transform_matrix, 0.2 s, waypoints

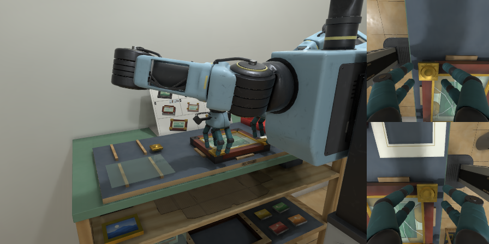R 335 -83 76, 0 0 -100, -100 0 0, 54, tips 19 -35 131, 19 35 131, -19 35 131, -19 -35 131. L 335 137 75, 0 0 -100, 100 0 0, 54, tips 19 35 131, 19 -35 131, -19 -35 131, -19 36 131. Base. Camera -309 548 416, 87 -38 -31, -41 -91 -2
right matrix: 0.005 -1.000 -0.001 0.335 -1.000 -0.005 0.001 -0.083 -0.001 0.001 -1.000 0.076; gripper: 0.054; thumb: 0.019 -0.035 0.131; index: 0.019 0.035 0.131; middle: -0.019 0.035 0.131; ring: -0.019 -0.035 0.131
left matrix: 0.001 1.000 0.002 0.335 1.000 -0.001 0.003 0.137 0.003 0.002 -1.000 0.075; gripper: 0.054; thumb: 0.019 0.035 0.131; index: 0.019 -0.035 0.131; middle: -0.019 -0.035 0.131; ring: -0.019 0.036 0.131
base: 0.000 0.000 0.000

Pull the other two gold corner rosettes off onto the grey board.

right matrix: 0.005 -1.000 0.000 0.336 -1.000 -0.005 0.002 -0.082 -0.002 0.000 -1.000 0.061; index: 0.019 0.036 0.131; middle: -0.019 0.036 0.131; ring: -0.019 -0.036 0.132
left matrix: 0.001 1.000 0.004 0.336 1.000 -0.001 0.003 0.137 0.003 0.004 -1.000 0.061; thumb: 0.019 0.036 0.131; middle: -0.019 -0.036 0.131
